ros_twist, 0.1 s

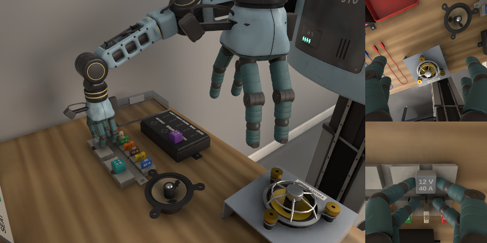R 609 -220 880, 0 0 -100, 41 -91 0, 25, tips 19 -21 131, 19 21 131, -19 18 131, -19 -18 131. L 377 165 1156, 0 0 -100, 0 -100 0, 112, tips 19 66 131, 19 -66 131, -19 -66 131, -19 66 131. Base. Camera 536 451 1328, -21 -83 -52, -97 24 1

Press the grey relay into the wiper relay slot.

right_twist: {linear: {x: 0.000, y: 0.000, z: 0.000}, angular: {x: 0.00, y: 0.00, z: 0.00}}
right_gripper: {position: 0.027}
right_thumb: {thumb_x: 0.000, thumb_y: 0.000, thumb_z: 0.000}
right_index: {index_x: 0.000, index_y: 0.000, index_z: 0.000}
right_middle: {middle_x: 0.000, middle_y: -0.015, middle_z: 0.000}
right_ring: {ring_x: 0.000, ring_y: 0.015, ring_z: 0.000}
left_twist: {linear: {x: 0.000, y: 0.000, z: 0.000}, angular: {x: 0.00, y: 0.00, z: 0.00}}
left_gripper: {position: 0.112}
left_thumb: {thumb_x: 0.000, thumb_y: 0.000, thumb_z: 0.000}
left_index: {index_x: 0.000, index_y: 0.000, index_z: 0.000}
left_middle: {middle_x: 0.000, middle_y: 0.000, middle_z: 0.000}
left_ring: {ring_x: 0.000, ring_y: 0.000, ring_z: 0.000}
cmd_vel: {linear: {x: 0.000, y: 0.000}, angular: {z: 0.00}}
